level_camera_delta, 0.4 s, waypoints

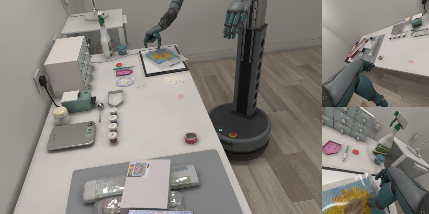R -108 663 1559, -12 99 -7, -95 -9 29, 39, tips 15 10 124, 15 84 126, 7 44 74, -10 40 66, -21 39 60. L 250 410 1065, 0 100 0, 62 0 79, 96, tips 15 12 123, 21 -106 124, 4 -106 125, -13 -107 122, -28 -104 102. Camera 1459, -5 58 82, 100 9 0

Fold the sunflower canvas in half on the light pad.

R525499483505449498501t500500500i500500500m500499500r500500500l500500500 L500500500
